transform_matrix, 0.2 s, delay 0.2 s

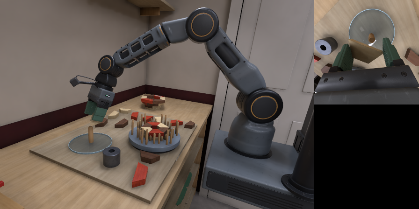R 599 187 134, 18 33 -93, 90 -43 2, 64. Base. Camera 149 664 373, 37 -88 -29, -91 -40 7
matrix: 0.396 0.901 0.176 0.599 0.840 -0.433 0.328 0.187 0.372 0.018 -0.928 0.134; gripper: 0.064
base: 0.000 0.000 0.000

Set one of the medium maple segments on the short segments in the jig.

matrix: -0.108 0.991 -0.076 0.490 0.909 0.129 0.396 0.136 0.402 -0.027 -0.915 0.149; gripper: 0.054
